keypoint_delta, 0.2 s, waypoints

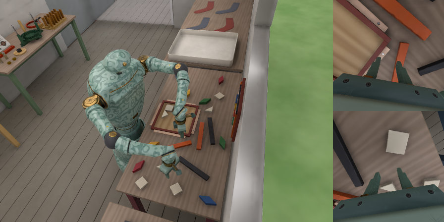R -81 1183 602, 0 100 -1, -66 -1 -75, 47. L -11 1171 867, 0 100 0, 15 0 -99, 43. Base. Camera 1242, -7 74 67, 100 9 0

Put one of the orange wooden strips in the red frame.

R500500500500500499500501499 L497506475504501492495500510 B500500500
